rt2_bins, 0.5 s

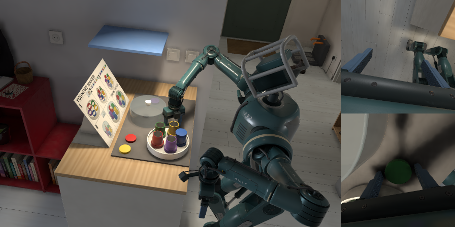R 442 -186 24, 1 0 -100, -82 -57 -1, 71. L 273 396 177, 0 0 -100, 0 -100 0, 110. Base. Camera 369 1082 1065, 6 -80 -60, -99 -13 7

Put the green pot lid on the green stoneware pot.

0 128 128 128 128 128 128 154 128 128 128 128 128 128 0 128 128 128
